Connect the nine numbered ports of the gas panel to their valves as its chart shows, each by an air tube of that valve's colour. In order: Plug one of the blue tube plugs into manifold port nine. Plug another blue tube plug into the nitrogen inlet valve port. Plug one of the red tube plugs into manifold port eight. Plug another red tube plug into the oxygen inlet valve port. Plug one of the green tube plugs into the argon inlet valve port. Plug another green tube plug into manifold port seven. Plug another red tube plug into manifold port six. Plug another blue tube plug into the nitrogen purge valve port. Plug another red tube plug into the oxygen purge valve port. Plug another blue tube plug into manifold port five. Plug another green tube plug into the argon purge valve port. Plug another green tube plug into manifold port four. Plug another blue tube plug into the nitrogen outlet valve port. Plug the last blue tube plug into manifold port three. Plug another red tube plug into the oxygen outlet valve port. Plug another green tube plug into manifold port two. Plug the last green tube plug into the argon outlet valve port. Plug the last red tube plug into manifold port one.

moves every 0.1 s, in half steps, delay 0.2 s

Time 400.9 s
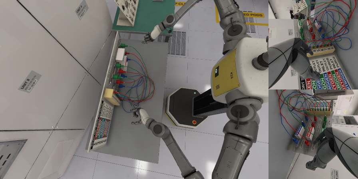C572 R502710432429562535456500410046t512508634i516593636m506547580r489543571e618643475 L475711269422562490513500401046t512492634i516407636m506453580r489457571e564656180

done
